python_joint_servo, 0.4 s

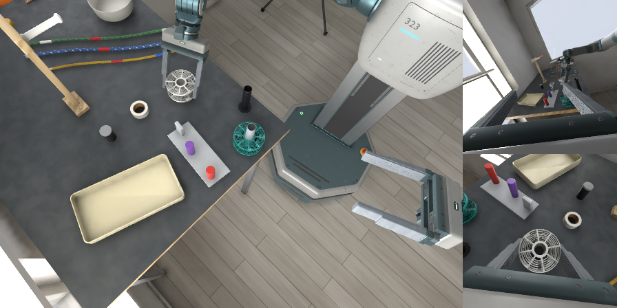R joints -28 71 36 124 -104 74 8, 482 -519 35, 50 13 -86, 26 -97 0, 92. L joints 42 31 -19 126 -87 59 -32, 535 28 274, 19 -98 -8, -94 -16 -29, 123. Torso joints 641. Camera 819 -121 796, -31 -17 -93, -58 81 4
right.servo_j([-0.483, 1.247, 0.624, 2.169, -1.823, 1.292, 0.142])
right.gripper.move(0.092)
left.servo_j([0.737, 0.545, -0.339, 2.197, -1.516, 1.023, -0.554])
left.gripper.move(0.123)
torso.move(0.641)

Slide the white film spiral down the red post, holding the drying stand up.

right.servo_j([-0.384, 1.473, 0.574, 2.191, -1.704, 1.264, 0.324])
right.gripper.move(0.082)
left.servo_j([0.835, 0.374, -0.545, 2.164, -1.830, 1.039, -0.286])
left.gripper.move(0.118)
